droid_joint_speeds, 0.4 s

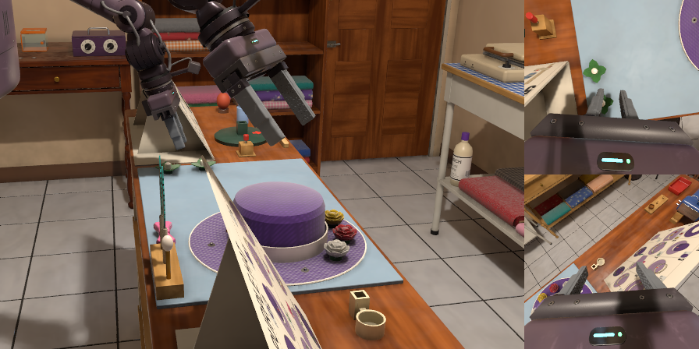R joints 130 20 -124 110 -73 -8 19, 543 -146 315, 58 -27 -77, -42 -91 0, 89. L joints 89 111 -115 122 -48 -16 -85, 321 450 92, 33 1 -94, 2 -100 0, 28. Torso joints 773. Base. Camera 517 -929 546, -1 93 -36, 100 2 2

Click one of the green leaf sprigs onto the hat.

[-0.01, 0.00, -0.01, -0.01, 0.01, -0.01, 0.00, 0.19, -0.01, 0.24, -0.21, -0.07, 0.25, 0.05, -0.31, 0.74, 0.004, 0.000, 0.000, 0.000]
